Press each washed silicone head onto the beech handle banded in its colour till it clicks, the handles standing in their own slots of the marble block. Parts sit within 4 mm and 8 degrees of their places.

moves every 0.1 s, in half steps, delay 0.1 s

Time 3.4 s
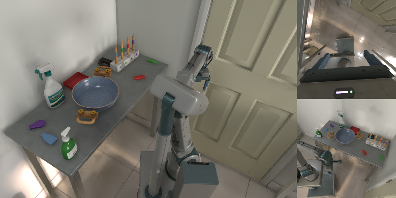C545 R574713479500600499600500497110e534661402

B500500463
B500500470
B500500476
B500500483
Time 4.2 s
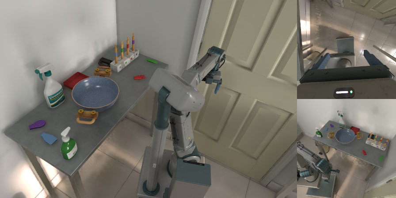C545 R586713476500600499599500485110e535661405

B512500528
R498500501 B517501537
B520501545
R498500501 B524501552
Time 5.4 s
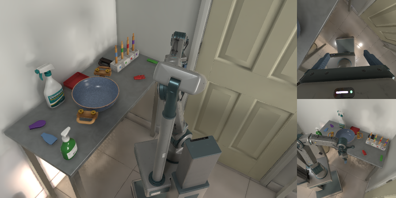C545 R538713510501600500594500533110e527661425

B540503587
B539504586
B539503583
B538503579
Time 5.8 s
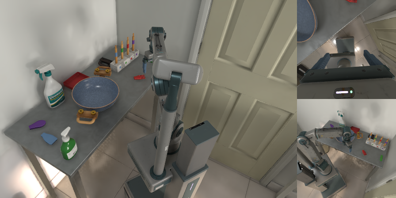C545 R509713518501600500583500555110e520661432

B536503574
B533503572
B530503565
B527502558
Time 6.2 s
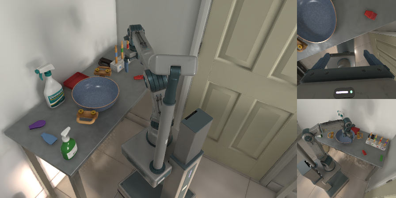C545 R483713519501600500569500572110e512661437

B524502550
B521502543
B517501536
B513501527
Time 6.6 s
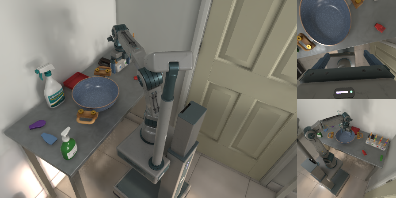C545 R466713517501600500558500581110e507661440

R501500502 B508501518
B504501510
hold
hold
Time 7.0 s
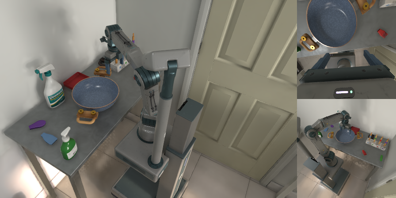C545 R461713516501600500555500584110e505661440

hold
hold
R493502498500500500460 B500500500
R484506492500500500460
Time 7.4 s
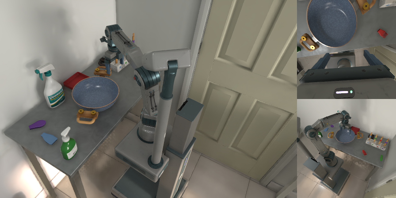C545 R461713516501600500555500584109e505661440

R470514483500500500474
R456520478
R437528470500506500500
R421534462500514500500e490498513
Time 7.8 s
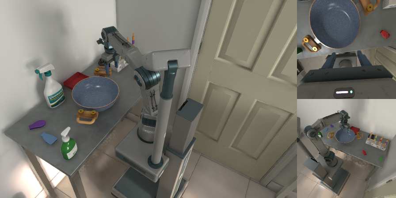C545 R454716512501600500555500583069e505660442

R405542454500526500500e482498519
R396548448500534500500
R398546451498542501500
R408540454500544503500
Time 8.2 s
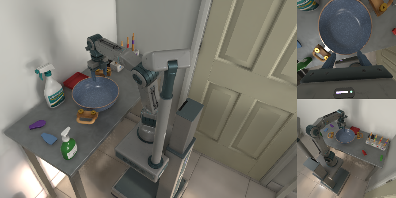C545 R434725502502600500570499571069e501660448

R407540453500550503500
R396548445501556502500
R384556442500564500500
R383558441500566500500
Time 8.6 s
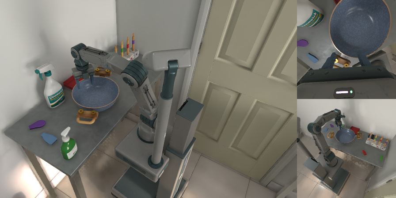C545 R414734491501600500592499540069e481668439

R385556441500566503500
R385556441500566503500
R386558438500566503500
R386560438501566502500
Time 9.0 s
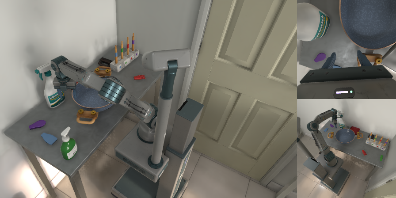C545 R391746479501600500600499494069e460685429

R389560439501566502500
R391562439498566501500
R398564444498566501500
R412560449501562502500
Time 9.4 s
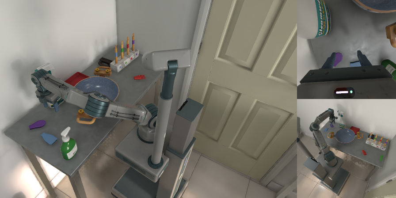C545 R368759466501600500586499449069e444704427

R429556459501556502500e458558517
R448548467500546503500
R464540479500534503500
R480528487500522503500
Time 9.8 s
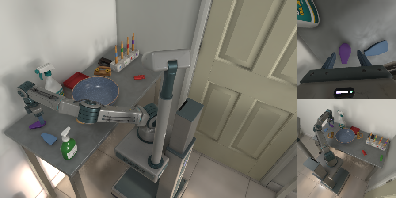C545 R355770458500600500561500421069e437714429

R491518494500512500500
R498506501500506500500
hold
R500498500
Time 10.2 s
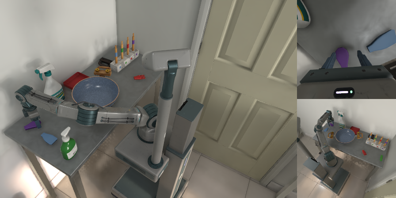C545 R353773457500600500554500416069e436716429

hold
R498496501500498500500
R492486499498496501500
R480476497496492505500
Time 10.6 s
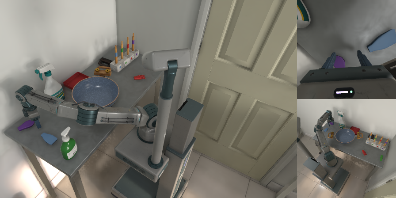C545 R352773457500600500555500416069e435716430

R462472499492482509500
R447480500488474514500
R440502503488474514500
R446518498488480514500
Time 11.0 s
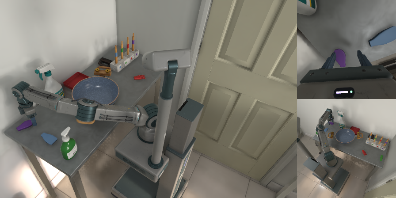C545 R344768457493600493566499425069e431718440

R462526499491488512500
R480522500
hold
hold
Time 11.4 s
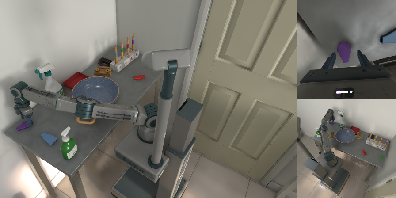C545 R337773457488599488571500430069e429721444

R500500500
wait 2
R500502500
R497504500
R494508499498498501500
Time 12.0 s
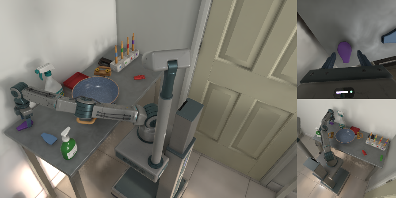C545 R337773457488599488571500430069e429722444

R493510500
R494510502500498500500
R496508501500498500500
R496508501
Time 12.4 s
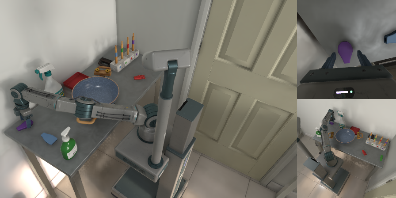C545 R335775457488598488572500431069e428723446

R496508498
R497510500
R500510500
R500510500
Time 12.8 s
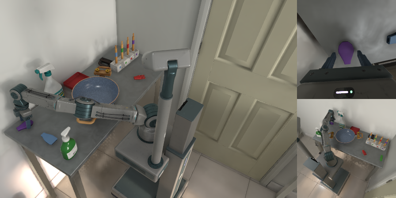C545 R335777457488598487572500431069e428725446

R500510500
R500510500
R500508500
R500508500
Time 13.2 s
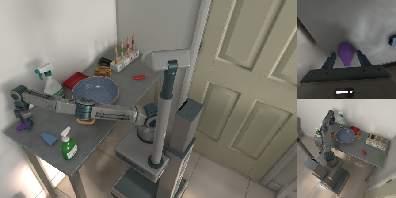C545 R335779457488598487572500431069e427725445

R500508500
R500500500
hold
hold
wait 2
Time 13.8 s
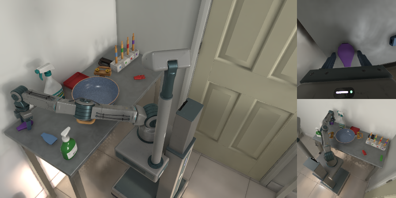C545 R335779456488598487572500431069e427725445

hold
R500500503500498500497
R500500503500498500474
hold
hold
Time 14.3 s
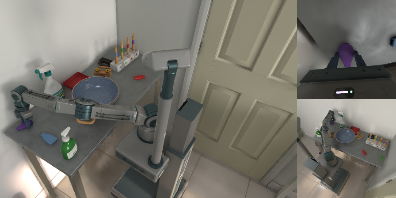C545 R334779457488598487573500432044e427726446

R502500499500500500497
hold
hold
R500500500
hold
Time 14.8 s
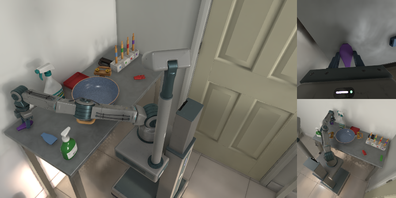C545 R335779457488598487573500432042e427725445

hold
hold
R500500500500500500522
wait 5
R500500500500500500486
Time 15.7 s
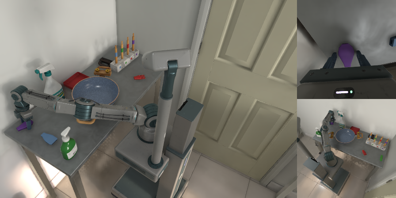C545 R335779457488598487573500432064e427725446

R500502500500500500479
hold
R500502500500500500496
hold
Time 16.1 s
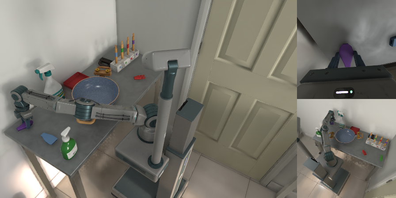C545 R335779457488598487573500432043e427725445

hold
R500502500500500500490
R501502502500500500490
hold
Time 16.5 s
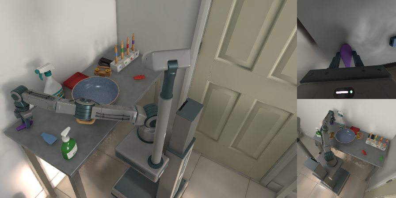C545 R335779457488598487573500432035e427725445

hold
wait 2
R500496500500500500509
R500488500
R500480500
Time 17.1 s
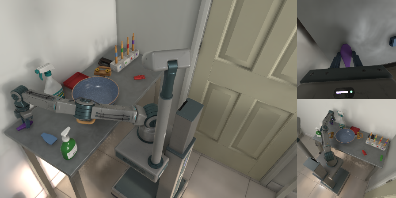C545 R335779457488598487573500432036e427725446

R501478502
R501486502500500500506
hold
R500500500
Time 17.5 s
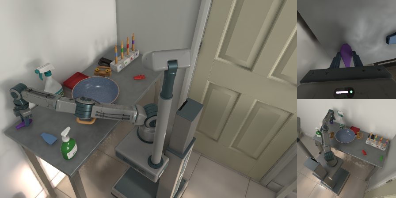C545 R335776457488598487573500432035e428724446

hold
R500500500500500500508
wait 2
R500496500
R502490499
R506480498
R512474496501498502500
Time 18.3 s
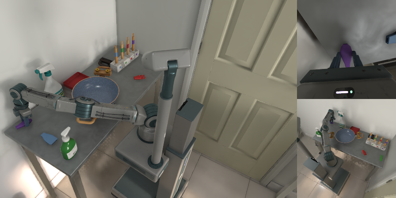C545 R335775457488598487573500432036e428723446

R524466492502496503500
R534462489505494506500
R547456492506490508500
R556450501509488508500
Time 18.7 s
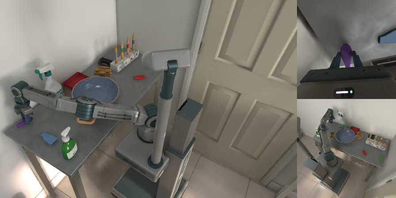C545 R340768455485598489575504434036e435713436

R567446512510486510500
R575444523511482512500
R584442539514480512500
R591440554518478514500
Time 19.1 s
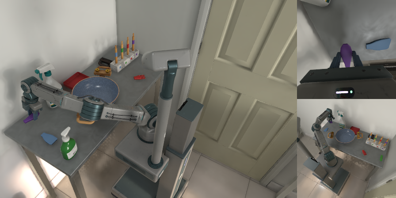C545 R354757458478597493582515444036e449698424

R596442571519476516500e591416484
R600444583520474517500
R599448595522474516500
R597450599525474516500
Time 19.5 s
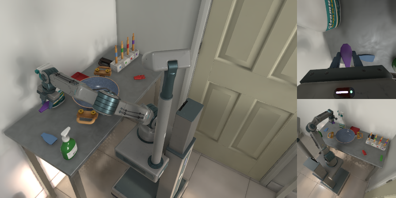C545 R374745473467594501587531462036e468681423

R594454605526474515500
R591456611529474516500
R589458615529476516500
R588460614530476513500
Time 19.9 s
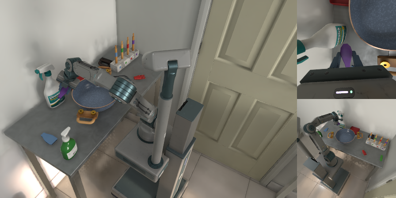C545 R393736495455589511588546486036e487668432

R586464618531478512500
R585466619531478512500
R583468620531478512500e560476553
R583468620533478510500e545482546
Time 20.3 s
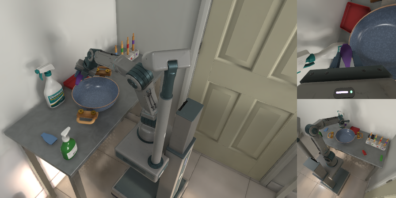C545 R411729519444581520583555512036e502660445

R580468623534480509500e536486545
R580470623534480509500e530490550
R579472625534482509500e525492556
R577472625536482508500e524494562
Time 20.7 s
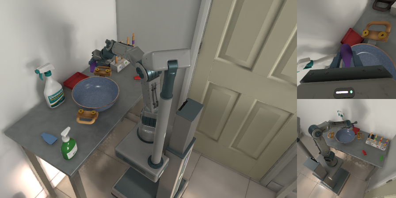C545 R427723544435570528575555536036e509658455

R577472625538482507500
R578474627538484507500
R576476628539486506500
R573476627539486506500
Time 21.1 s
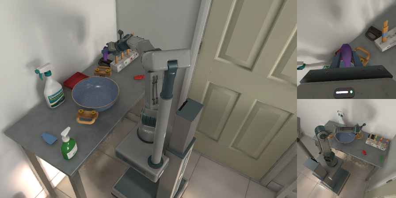C545 R442718570427558536567547558036e514658471

R571476627539486506500
R572478629538488504500
R572478629540490503500e549528598
R569480625538492504500e555534599
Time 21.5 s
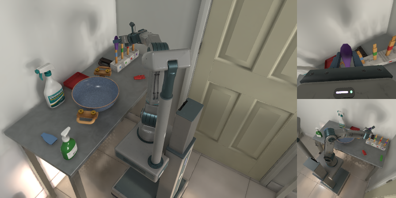C545 R457713596422545543559531575036e522662491

R566482621536494505500
R557484612534496505500
R550488603528498504500
R547490595525498504500
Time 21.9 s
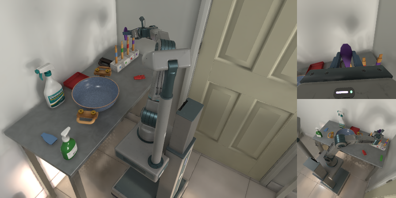C545 R469709621418531549554513583036e531671510

R541494584521498504500
R534496575518500504500
R527498562515500504500
R521502554510500503500
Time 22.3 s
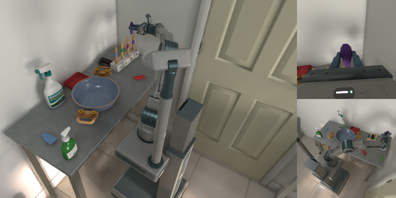C545 R477708638417522551553502585036e536681523

R514506545505502504500
R508508534504502502500
R503508520
R500508510501500502504
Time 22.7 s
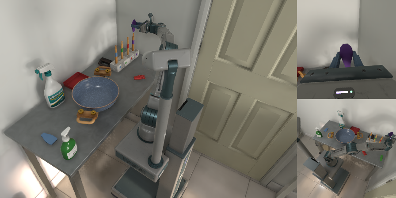C545 R480710647417518553553500585039e537687529

R498504504498500501490
R500500500500500500490
hold
R500500500
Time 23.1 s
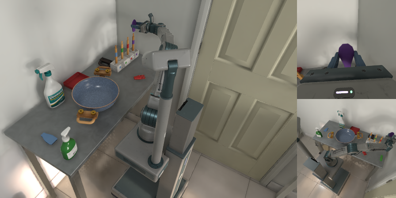C545 R480710648417518553553500585047e537687530

hold
hold
hold
R499502498
R497506500
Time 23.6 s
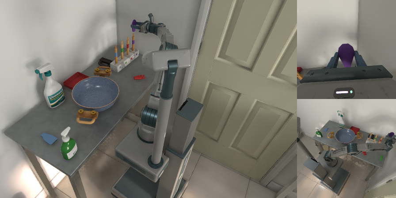C545 R480710648417518553553500585049e537687530

R497508500
R497510500497500500500
R499510498
R499510498
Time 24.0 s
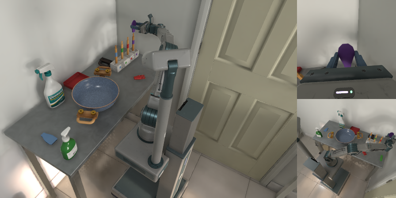C545 R479712648417518552553501585050e537687530

R499510498
R500510500
R500510500
R500510500
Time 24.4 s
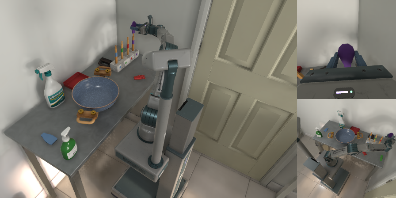C545 R479714647417518552553501585050e537688530

R500510500
R500510500
R500508500
hold
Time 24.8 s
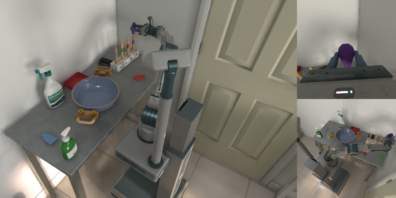C545 R479716648417518552553501585050e538688531

hold
hold
R499512498
R499524498
R500534500499500498500
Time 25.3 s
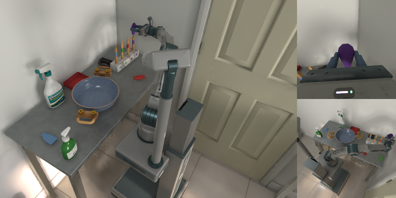C545 R479718647417518552553501585050e538689531

R500536503498500497500
R500538503496500495500
R500536503496500495500
R500538503
